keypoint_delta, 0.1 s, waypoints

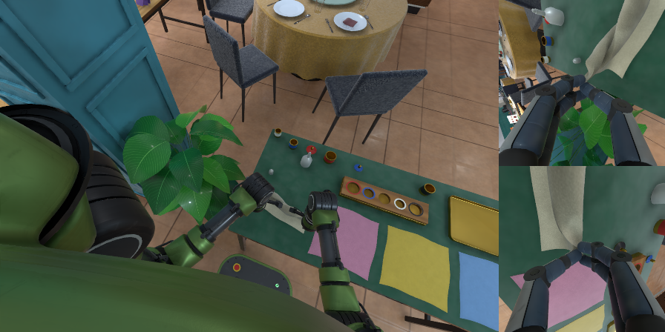R 245 920 256, 16 91 38, 34 -41 85, 0, tips 0 -9 141, 12 2 144, -12 2 145. L 59 822 332, 24 76 60, -28 65 -71, 0, tips 0 5 145, 12 -3 147, -12 3 145. Base. Head 22 62. Camera 1004, 0 88 47, 100 0 0

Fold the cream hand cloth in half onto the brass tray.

R512522531497504487497506488t500514493i500488494m500486492 L518538543494511486495513488t500475484i500522488m500516490 B500501500 E498500
